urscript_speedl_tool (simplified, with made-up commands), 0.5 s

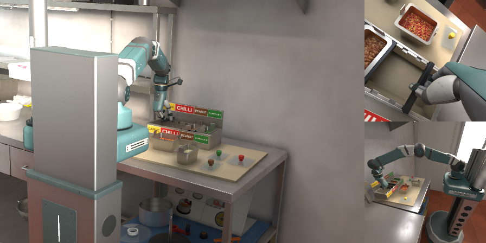R -46 496 1967, 37 82 44, -50 57 -65, 0, tips 44 50 118, 21 50 123, 5 40 64. Base. Camera 1395, 1 25 97, 100 -5 0

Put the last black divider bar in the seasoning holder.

speedl(in_tool([0.000, 0.003, 0.004, 0.03, -0.01, 0.00]), a=5)
rq_move(255)
set_thumb([0.000, 0.000, 0.000])
set_index([0.000, 0.000, 0.000])
set_middle([0.000, 0.000, 0.000])
set_base([0.000, 0.000, 0.000])
